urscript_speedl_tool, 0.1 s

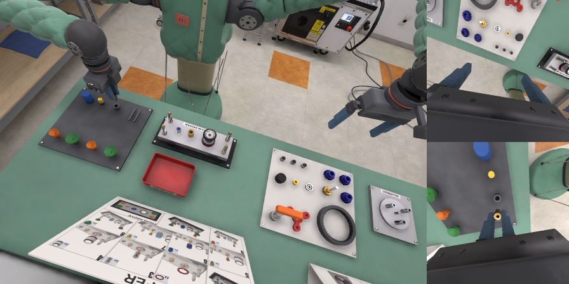R -266 580 445, 0 100 0, 29 0 96, 15. L 433 406 266, 0 100 0, -99 0 14, 110. Base. Camera 678, 12 89 44, 99 -13 0

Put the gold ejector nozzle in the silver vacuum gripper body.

speedl(in_tool([-0.125, -0.024, -0.067, 0.00, 0.01, -0.73]), a=5) # right
rq_move(239) # right
speedl(in_tool([0.000, 0.000, 0.000, 0.00, 0.00, 0.00]), a=5) # left
rq_move(0) # left
set_base([0.000, 0.000, 0.00])
